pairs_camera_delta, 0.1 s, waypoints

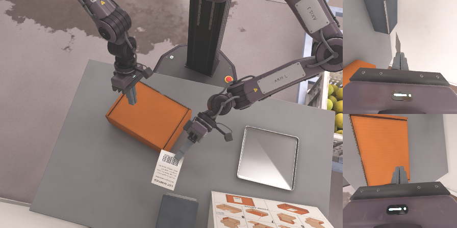R -131 -46 1048, 6 73 68, -50 61 -61, 1. L 23 133 982, -62 79 -3, -11 -13 -99, 0. Base. Camera 1119, -2 -36 -93

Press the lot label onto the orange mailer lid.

R: position x=-30 y=+19 z=-24 rotation rx=-1.2 ry=+3.1 rz=-2.8 grip=-1 | L: position x=-17 y=-46 z=+12 rotation rx=+1.3 ry=+1.6 rz=+2.0 grip=-1 | base forward=+0 left=+0 turn_left=+0.0
